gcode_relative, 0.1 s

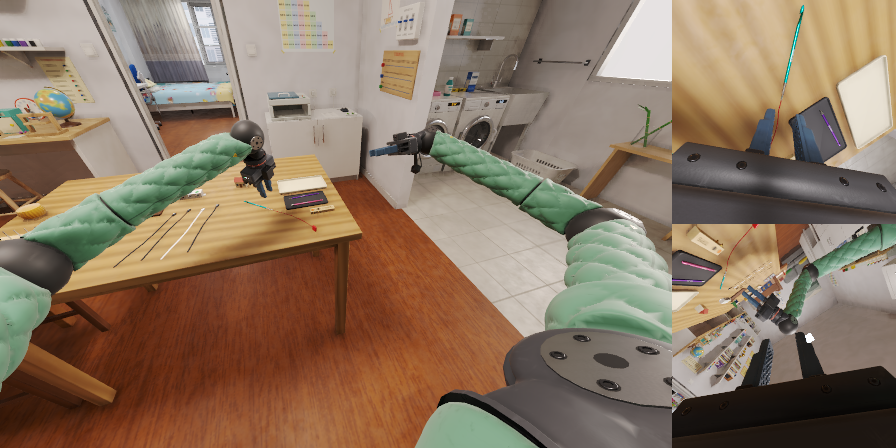R 746 -458 223, 7 99 -8, -93 9 36, 30. L 873 -103 98, 25 -11 -96, 62 -75 24, 24. Camera 141 -41 487, 72 -33 -61, -41 -91 0

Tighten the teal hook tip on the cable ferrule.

T1 G91 G1 X0.1 Y0.2 Z0.0
T2 G91 G1 X-3.3 Y0.9 Z7.8 A-0.6 B-1.6 C0.0 S24.3
